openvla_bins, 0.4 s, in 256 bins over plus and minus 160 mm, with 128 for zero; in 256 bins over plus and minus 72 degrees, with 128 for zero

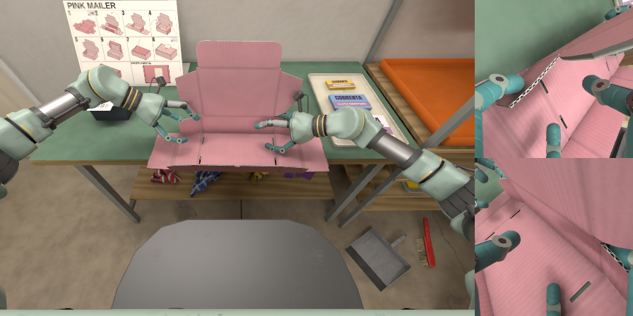R 93 -86 665, -80 0 60, 59 19 79, 80, tips 0 -49 147, 42 25 147, -41 23 147. L -155 -100 653, 75 34 57, 65 -51 -56, 71, tips 0 43 147, 38 -22 146, -37 -22 147. Base. Head 0 52. Camera 524, 0 -61 -79

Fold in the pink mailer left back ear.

128 128 128 128 128 128 168 128 128 128 128 128 128 127 129 128 156 143 113 120 118 101 126 128 128 128 128 128 128 128 128 128 128 128 128 128 128
